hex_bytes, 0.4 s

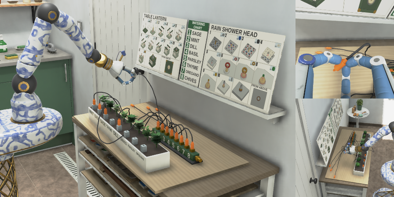R -72 535 1973, 82 53 22, 9 26 -96, 7, tips 0 -16 132, 6 7 131, -6 7 130. Base. Camera 1623, 0 31 95, 100 0 0

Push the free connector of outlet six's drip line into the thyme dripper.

9C9A1B69499EA115A8FFF8008247E97D97E77DC81A7E77DC800800800
